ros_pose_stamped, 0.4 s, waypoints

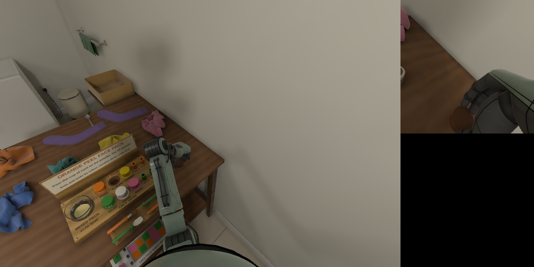R 657 105 85, -1 -1 -100, 81 -58 0, 40, tips 19 24 148, 31 84 150, 8 82 149, -13 50 69. Base. Head 0 44. Camera 112 0 814, 72 0 -70, 0 -100 0
pose: {position: {x: 0.6571, y: 0.1052, z: 0.0846}, orientation: {x: 0.889, y: 0.457, z: -0.004, w: 0.002}}
gripper: {position: 0.0402}
thumb: {thumb_x: 0.0191, thumb_y: 0.0239, thumb_z: 0.1484}
index: {index_x: 0.0309, index_y: 0.0842, index_z: 0.1500}
middle: {middle_x: 0.0082, middle_y: 0.0821, middle_z: 0.1493}
ring: {ring_x: -0.0132, ring_y: 0.0500, ring_z: 0.0692}
base: {forward: 0.0000, left: 0.0000, turn_left: 0.000}
head: {pan: 0.001, tilt: 0.769}

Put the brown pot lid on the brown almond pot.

pose: {position: {x: 0.7218, y: 0.1747, z: 0.1015}, orientation: {x: 0.845, y: 0.535, z: -0.002, w: 0.002}}
gripper: {position: 0.0248}
thumb: {thumb_x: 0.0221, thumb_y: 0.0500, thumb_z: 0.1424}
index: {index_x: 0.0291, index_y: 0.0692, index_z: 0.1470}
middle: {middle_x: 0.0072, middle_y: 0.0721, middle_z: 0.1463}
ring: {ring_x: -0.0134, ring_y: 0.0522, ring_z: 0.0676}
base: {forward: -0.0001, left: 0.0000, turn_left: 0.000}
